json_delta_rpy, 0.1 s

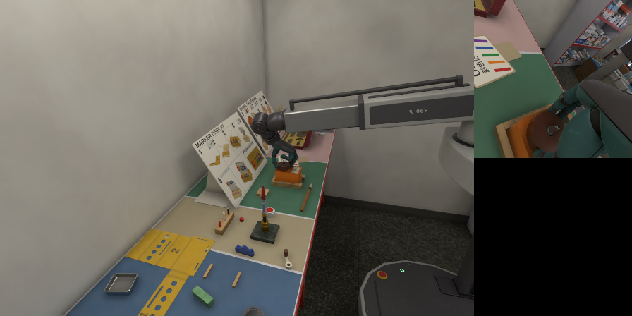R 668 -94 886, 6 2 -100, -88 -47 -6, 49, tips 15 15 122, 24 78 123, 6 78 123, -8 28 66, -17 31 57. Base. Camera 506 902 1413, 32 -84 -43, -95 -31 -9

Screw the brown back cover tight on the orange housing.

{"arm": {"grip": 0.36}}
